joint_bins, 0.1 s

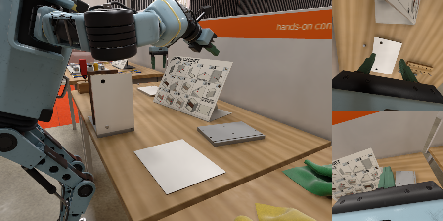R joints 97 76 -65 116 51 -51 45, 598 -391 1081, 86 7 -51, 8 -100 0, 0. L joints 111 21 -82 52 84 -93 -58, 660 212 952, 0 0 -100, -100 -3 0, 66. Torso joints 428. Base. Camera 40 -1034 1139, 45 83 -33, 88 -48 1

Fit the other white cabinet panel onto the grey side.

128 127 128 126 129 129 127 0 128 125 128 123 128 128 126 153 128 128 128 128
